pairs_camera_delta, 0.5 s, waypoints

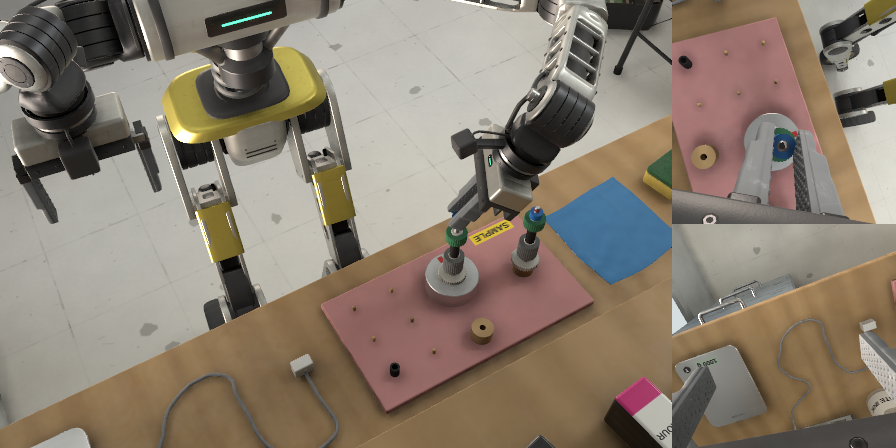R -269 -33 851, 6 62 78, 94 -31 17, 110. L 165 -14 995, -44 54 72, 4 -79 61, 16. Base. Camera 970, -6 -62 -79

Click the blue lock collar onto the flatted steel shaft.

R: position x=+0 y=+0 z=+0 | L: position x=+1 y=+4 z=+6 grip=-16 | base forward=+0 left=+0 turn_left=+0.0
